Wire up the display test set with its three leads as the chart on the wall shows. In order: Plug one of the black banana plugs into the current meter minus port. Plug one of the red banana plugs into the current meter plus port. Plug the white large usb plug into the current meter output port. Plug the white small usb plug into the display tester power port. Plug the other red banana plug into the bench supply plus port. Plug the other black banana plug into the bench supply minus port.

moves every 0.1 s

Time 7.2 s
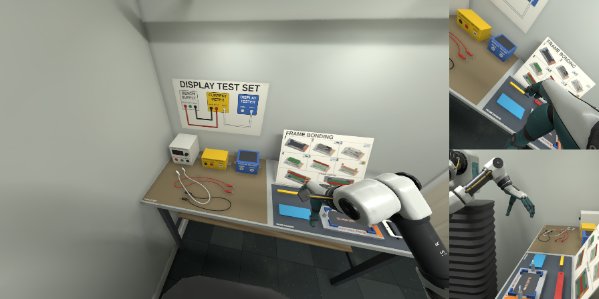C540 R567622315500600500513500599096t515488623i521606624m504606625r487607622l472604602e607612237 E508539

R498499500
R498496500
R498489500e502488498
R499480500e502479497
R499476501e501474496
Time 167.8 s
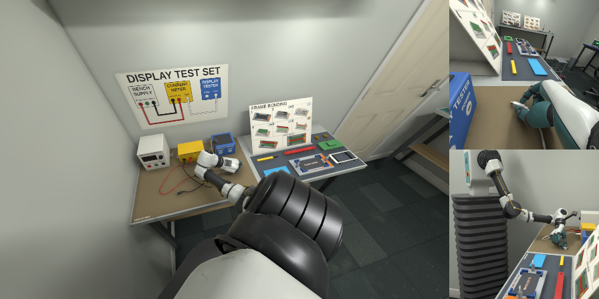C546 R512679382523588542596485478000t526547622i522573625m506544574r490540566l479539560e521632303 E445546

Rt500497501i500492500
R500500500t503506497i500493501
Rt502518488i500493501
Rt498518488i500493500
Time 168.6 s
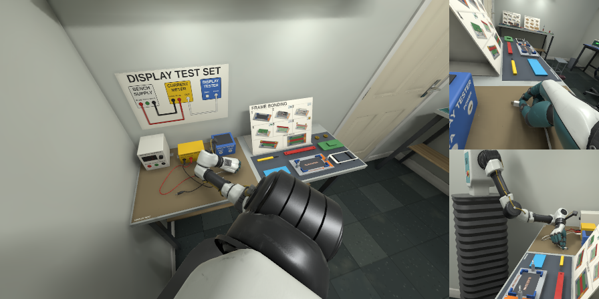C546 R512679382523588542596485478000t524560614i523573629m506544574r490540566l479539560e521631303 E445546

Rt499507495i500489499
Rt500505496
Rt501505496
Rt502505496i499490499
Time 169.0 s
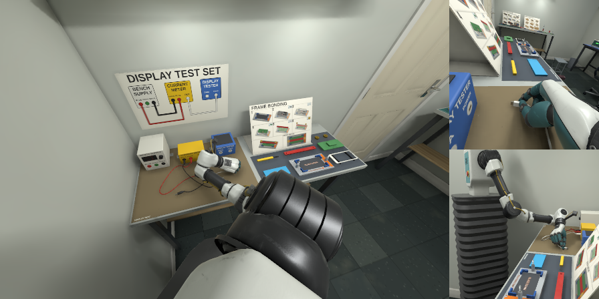C546 R512679382523588542596485478000t525559614i524572629m506544574r490540566l479539560e521631303 E445546

Rt503506496
hold
hold
hold
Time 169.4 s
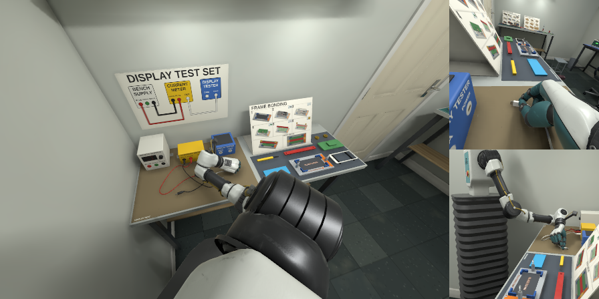C546 R512679382523588542596485478000t526560613i524573629m506544574r490540566l479539560e521632303 E445546

R500499500t498490505i497505500
Rt490457511i492510499m501500498r500500498l500501499
R500498500t491471509i494493498m501500497r500500497l501500497
R500497499t494485503i496489498m500500497r500500497l501500497
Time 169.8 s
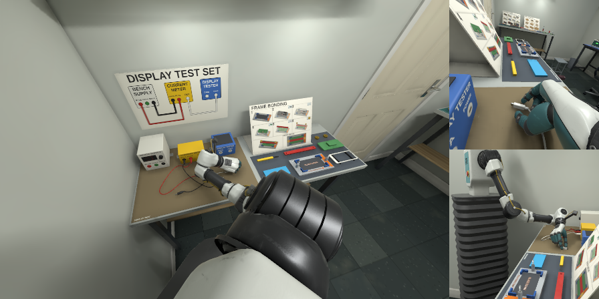C546 R512678382523588542596485478007t521536621i517573628m507544572r490540564l479539558e521631303 E445546

R499496499501499501500t496498499i499487498m500500497r500500497l501500497
R500491498502497502500t497501497i500493498m500500497r500500497
R505484497506495503500t498502496i500494498m500500497r500500497l500500498
R510479496509494505500t500503493i501493497m500500497r500500497l500500498
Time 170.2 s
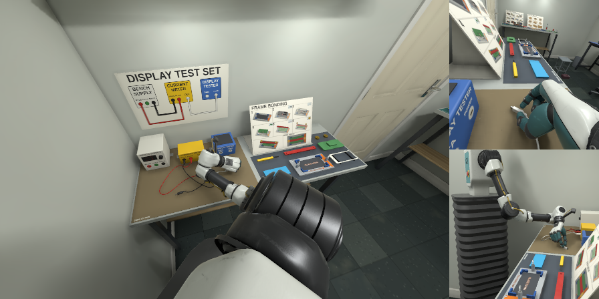C547 R513675382519586547598489482001t518537618i517562625m506544568r490540560l479539555e526632301 E445546

R513481495510493506500t500502492m500500497l500501498
R511484496510493505500t497471500i498525494m500500507r500500506l500500505
R506490497t497471502i497527494
R502495498503498501500i498521493m500500506
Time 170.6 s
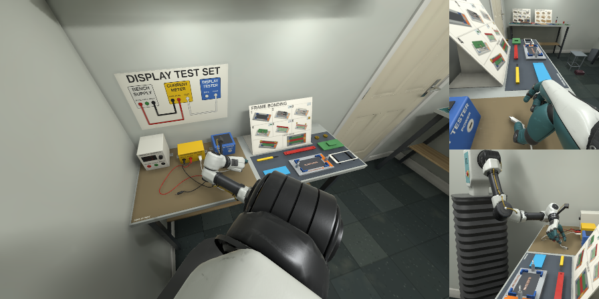C546 R516670381510582556599496488034t515513616i515582619m506543574r490540565l479539559e538631299 E445546

Rt501499491i500501489
Rt500498499i500501498
Rt500497502
Rt498496503
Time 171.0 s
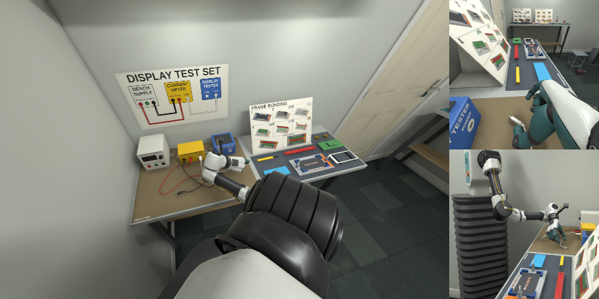C546 R517670381510582557599496488039t515510615i515584616m506543574r490540566l479539559e540631298 E445546

Rt498499501i500501501
Rt500498502i500503503
Rt501492507i499510508
Rt500485508i500513508
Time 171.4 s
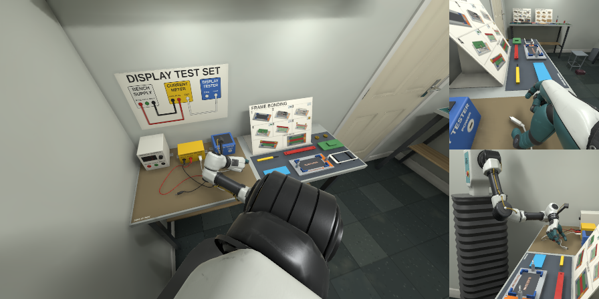C546 R516670381510582557599496488049t515504620i514593622m506543574r490540566l479539559e539631298 E445546

Rt497484505i501513504
Rt502488501i501507501
Rt502494500i500506499
Rt501496499
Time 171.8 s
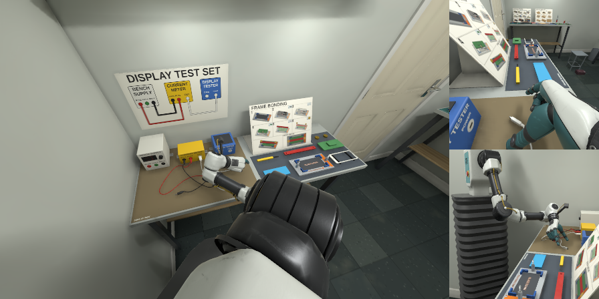C546 R516670381510582557599496488070t516489623i515604624m506543574r490540566l479539559e539631298 E445546

hold
Ri500501500
hold
hold
hold
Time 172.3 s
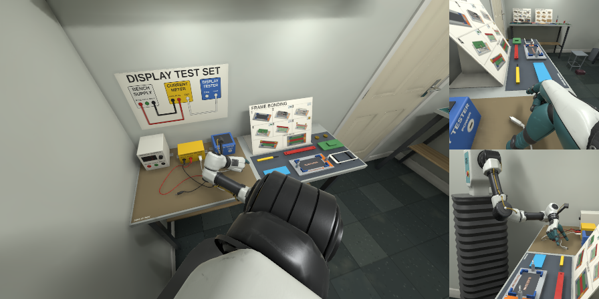C546 R516670381510582557599496488072t515487623i515606624m506543574r490540566l479539559e539631298 E445546

R498499500500502500500t500518502i500489502
R497500500500504500500
R496501501500505500500t500515501i500487501
R496502501500505499500t500511500i500489500
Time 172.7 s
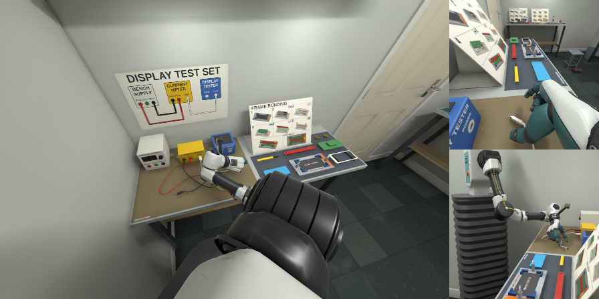C546 R516671382512582556599496484047t515505625i515591626m506543574r490540566l479539559e537631299 E445546

R496502501500506499500t500512500i500490500
R496503501500506499500t500513500i500490500
R496502501500506500500t500511500i500489500
R497503501500506500500t500509500i500489500
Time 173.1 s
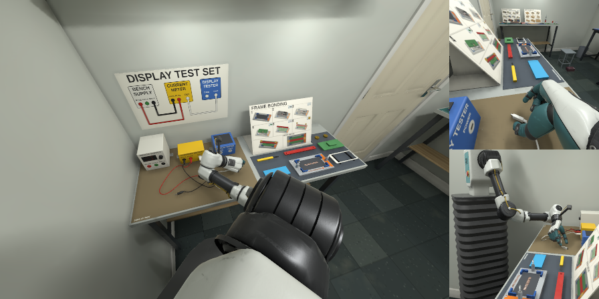C546 R515672382517582555597496476025t515520625i515578626m506543574r490540566l479539559e532632300 E445546

R497502501500505500500t500508500i500488500
R497503500500505499500t500509500i500487500
R497502500500504499500t501504499i501493499
R498502500500503499500t502519494i503481494m500500498r500500498l500500498
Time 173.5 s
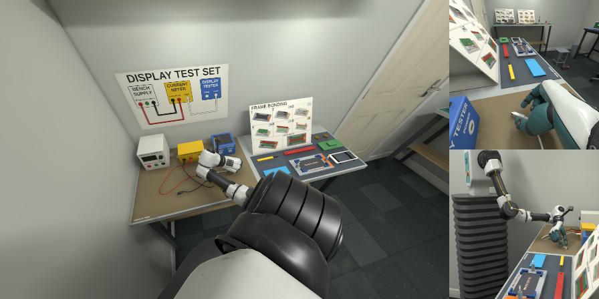C547 R514674383521582554595495471010t515529624i516564625m506543574r490540566l479539559e527632301 E445546

R499502500500502500500t501505499i501493499m499500500r499500500l500499500
R499503499t501514496i502485496m500500498r500500498l500500499
R499503499t499493503i498507503m500500501r500500501l500500501
R500502499
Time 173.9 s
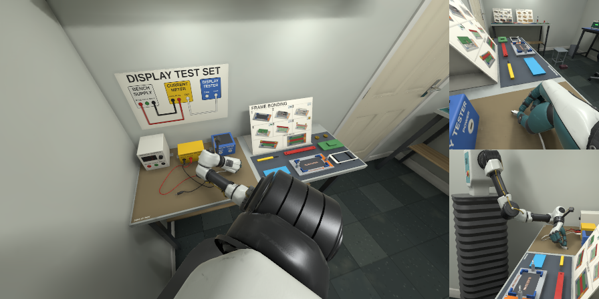C547 R514675383522582553595495469000t516536623i516556624m506543573r490540565l478539559e526632301 E445546

R500502499
R500502499
R499502499
R499502500i500501500
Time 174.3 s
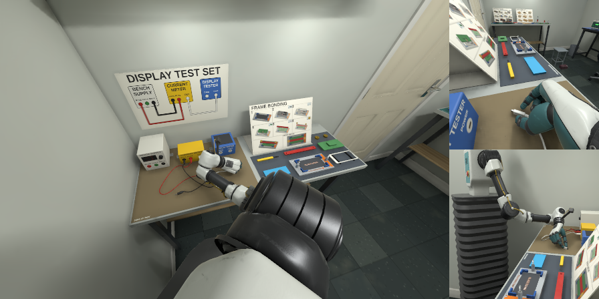C546 R514676383522582553595495469006t515531625i515561626m506544574r490540566l478539559e525632301 E445546

R499502499
R500501499
R500501499
R500501499
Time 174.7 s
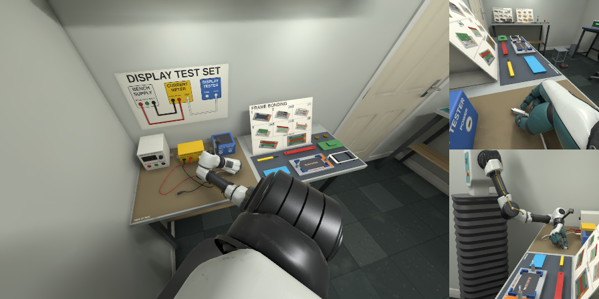C546 R514677383522582553595495469006t516531625i516562625m506544574r490540566l478539559e525632301 E445546

hold
Rt499500500
hold
Rt498500500
hold
R501501499501501502500t498505500i500495500
R502501498502502506500t499505500
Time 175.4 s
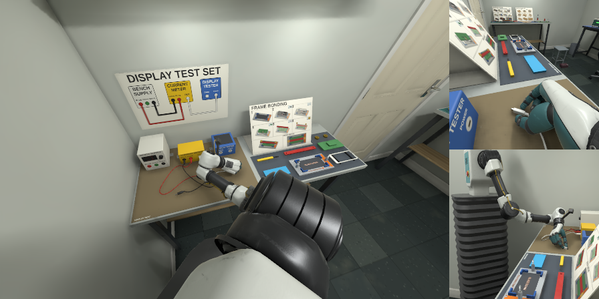C546 R514677383520582554595497469004t516533625i516560626m506543574r490540566l478539559e525632301 E445546

R503502498502503507500t499506500i501495500
Rt499506500i501494500
Rt498506499
Rt498503499i500498500
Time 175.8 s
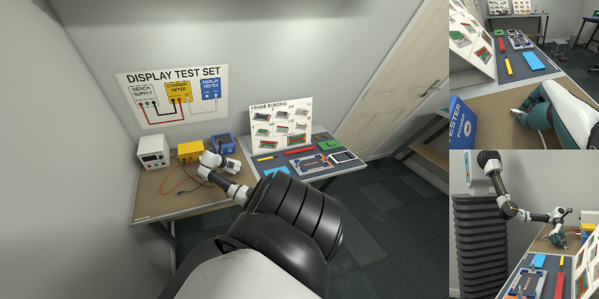C546 R514678383517582555594502467000t517536625i516555626m506543574r490540566l478539559e528632302 E445546

Rt500517493i502486493m500500499r500500499l501500499
Rt502531486i505473485m500500497r500500497l501500497
Rt504538479i508464477
R499500499m500500497r500500497l501500497
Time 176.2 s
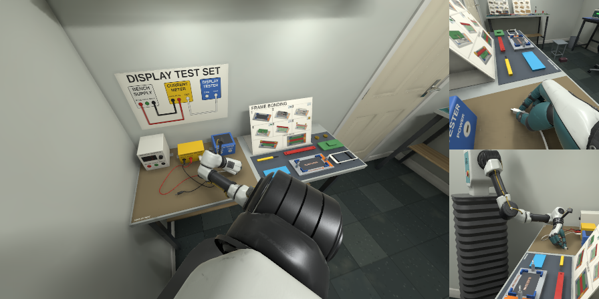C546 R514678383518582555594502467000t517539624i516554625m506544571r490540563l479539557e528632301 E445546

R499498499m500500497r500500497l501501498
R499496500t504536480m500500497l501501498
R500492500m500500497r500500497l500500498
R500488500t503529486i506470484m500500497l500500498
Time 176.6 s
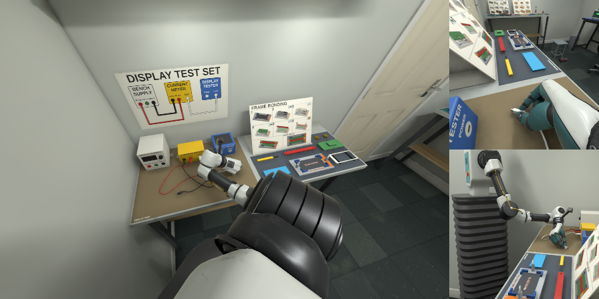C547 R514676383517582555594502467000t516539624i516554625m506544568r490540560l479540554e528632301 E445546

R500484499t502522491i505477489m500500497r500501497l500500498
R499483499t501516494i503482492m500500497r500501497l500501498
R500483499m500500497
R500485499r499501499l500501499
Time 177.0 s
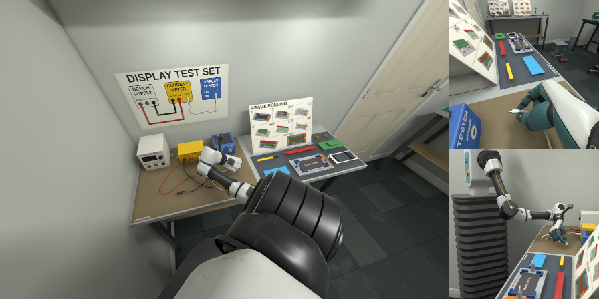C546 R514671383517582555594502467000t516539624i521554626m506544564r491541557l479541552e530631303 E445546

R500490499
Rt503517494m500501499r499502499l500501499
R499498499t505517494
hold
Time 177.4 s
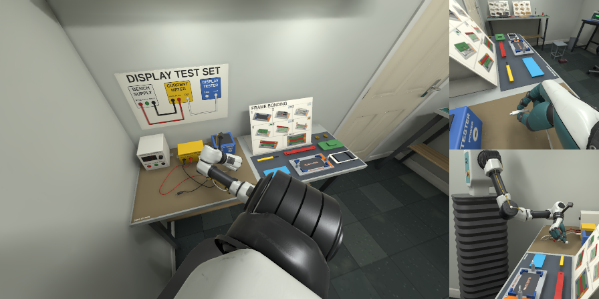C547 R514669382517582555594502467000t515539624i522554626m506545563r490543556l478542551e531630303 E445546

hold
Rt506517493i498482491
hold
Rt507518493
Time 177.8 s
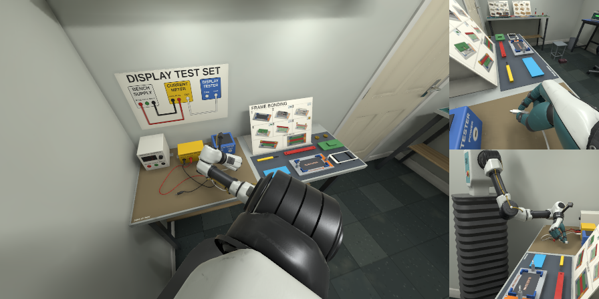C547 R514669382517582555594502467000t516538624i518554625m506545563r490543556l478542551e531630303 E445546

Ri501483493
hold
hold
hold
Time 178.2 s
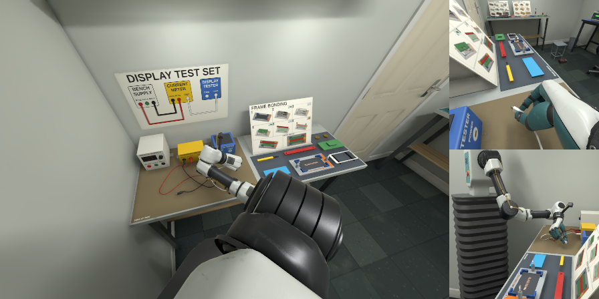C547 R514669382517582555594502467000t520538624i516554625m506545563r490543556l478542551e531630303 E445546

Rt501518493i503483493
R498495499500498502500
R495489500499494504500
R490485502497489507500
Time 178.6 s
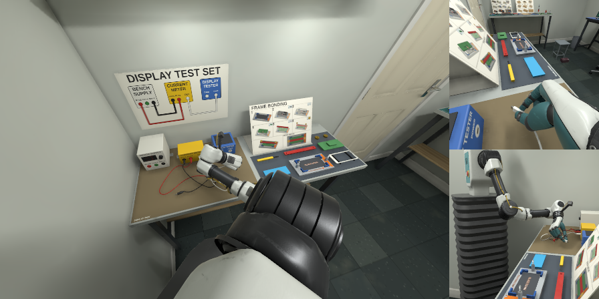C547 R513667383512583555596505471000t520538624i516555625m506545563r490543556l478542551e533630303 E445546

R484487504495483511500t500517494
R480492505494482512500
R478496504495484510500
R481499503497489507500t500517493
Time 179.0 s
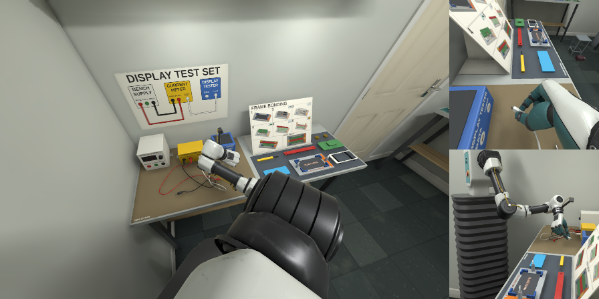C546 R505665384490587549598517490000t519538625i516555625m506545563r490543556l478542551e538628305 E445546

hold
Ri503482492
R499498499
hold
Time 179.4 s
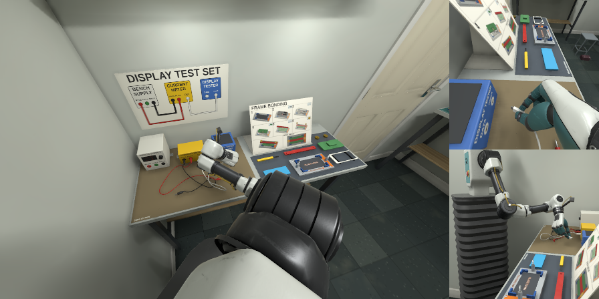C547 R503665385487587548598519493000t519538624i516554625m506545563r490543556l478542551e539628305 E445546

B500500498
B497502489
Rt499517493 B493504472
B489506455
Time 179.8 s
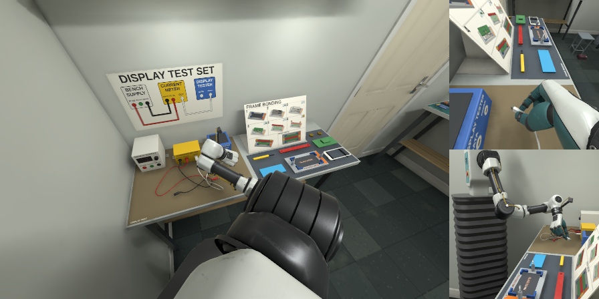C547 R504666384487587548598518493000t519538624i516554625m506545563r490543556l478542551e538628305 E445546

B488507446
B488507450
B491506463
hold
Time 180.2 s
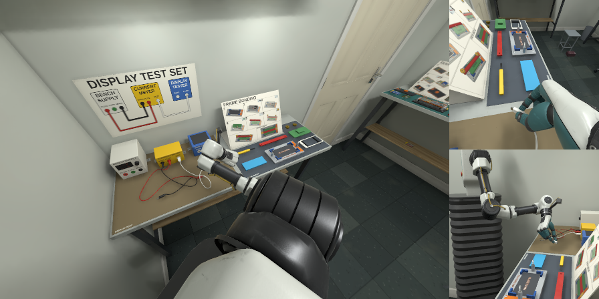C546 R503665385486586549598519494000t518538624i516554625m506545563r490543556l478542551e537628307 E445546

hold
hold
hold
hold
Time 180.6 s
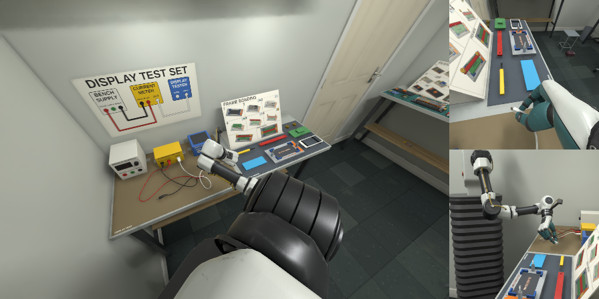C547 R504666384487587548598519493000t518538624i516554625m506545563r490543556l478542551e539627305 E445546

R501497497500500500500
hold
hold
R499499500
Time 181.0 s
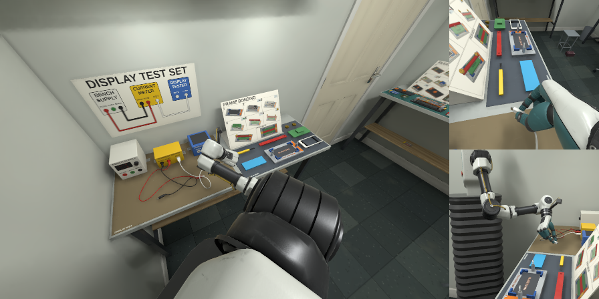C546 R503665385487587548598519493000t518538624i516554625m506545563r490543556l478542551e539628305 E445546

hold
Rt499517494
hold
E511501
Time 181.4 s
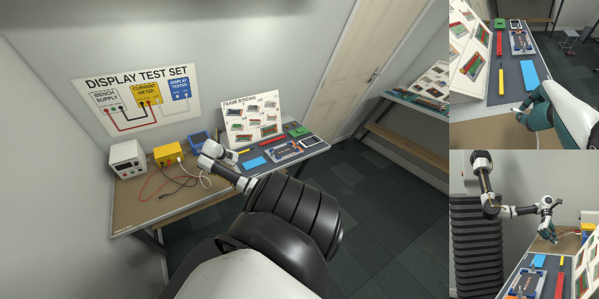C547 R503666385487587548598519493000t517538624i516554625m506545563r490543556l478542551e539628305 E445546

E535503
E567505
E592507
E597508
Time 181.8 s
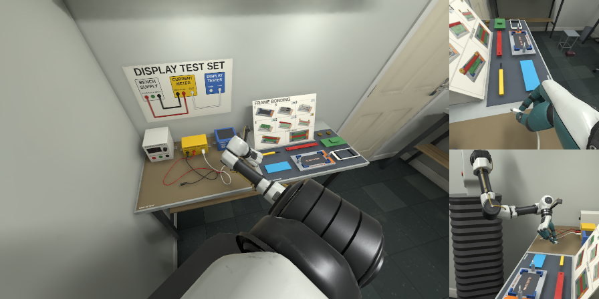C548 R544665378500587550593519468000t516538624i516554625m506545563r490543556l478542551e558627292 E460547

E578506
hold
hold
hold
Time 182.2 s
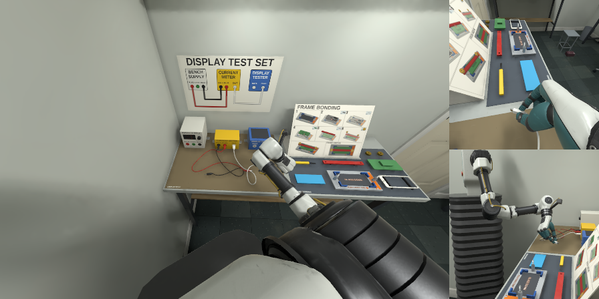C549 R575665365510587549584519449000t516538624i516554625m506545563r490543556l478542551e570627278 E472548

hold
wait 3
R495497505500498504500
R490495511501495509500
R489495515502491515500
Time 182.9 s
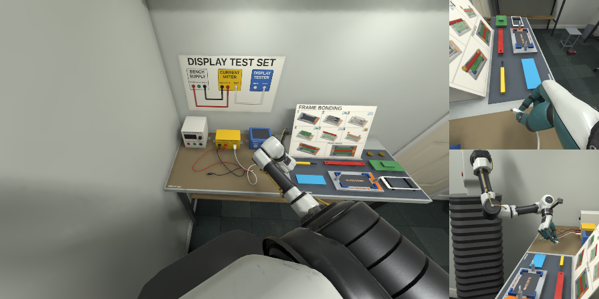C549 R574664367505587549584523451000t516538624i516554625m506545563r490543556l478542551e572626279 E472548

R490497514503489520500t502518493
R492499513504488524500t502520492i503480491
R492500512505488525500t503523491i505477489
R492501511505489526500t503527488i504473486
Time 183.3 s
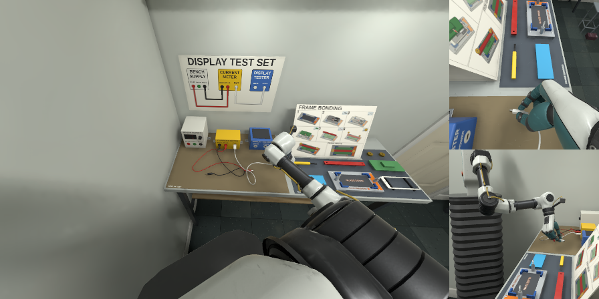C549 R570664372475582552580548465000t516538624i518554625m506545563r490543556l478542551e587614280 E472548

R491502511506490526500t504530486i504470483
R491502511507492526500t505534483i507468481
R491503511509493527500t506537480i508465477
R491505512510495529500
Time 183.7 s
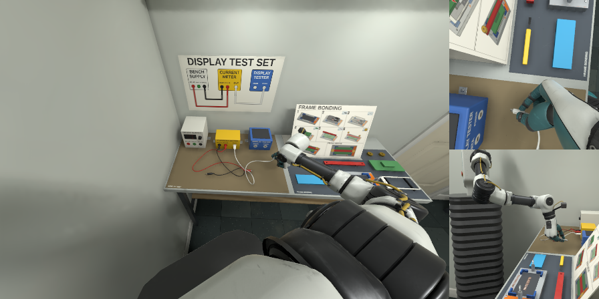C549 R565665377444563554563574478000t516538624i516554625m506545563r490543556l478542551e601598281 E472548

R491507513512496530500
R492508513513499529500i508465478
R493509513514500526500
R494509512511502519500
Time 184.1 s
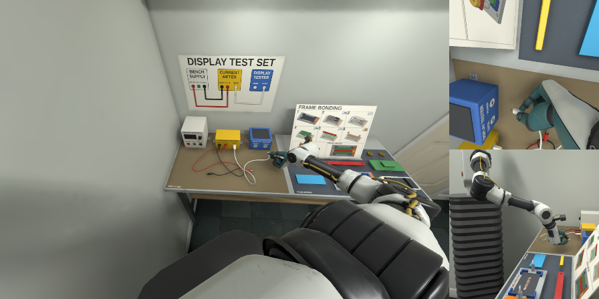C549 R561667382425530559532595493000t516538624i516554625m506545563r490543556l478542551e602596280 E472548

R495508511508502512500
R495505506504501506500
R497502502t505530486i506471484
Rt504522491i504478489m500501499r500501499l500501499
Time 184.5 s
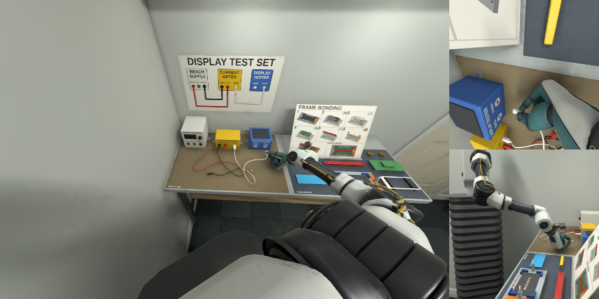C549 R560669385423516562521598500000t516538624i516554625m506545563r490543556l478542551e598602280 E472548

Rt503517494i503483493
Rt503517494
R500499503499500502500l500499501
R500501508497499506500
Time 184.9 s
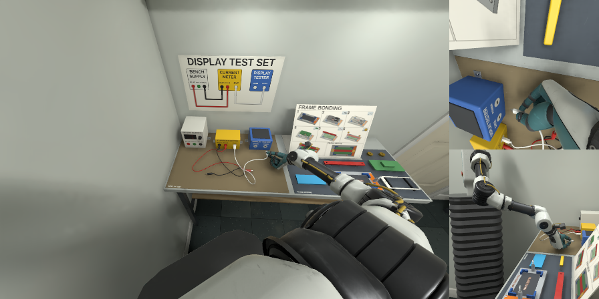C549 R560669385423516562520598499000t516538625i516554625m506546562r490543555l478543550e598602281 E472548

R500502513496499509500
R500503515495498511500
R500503515496498510500
R499502514496498508500
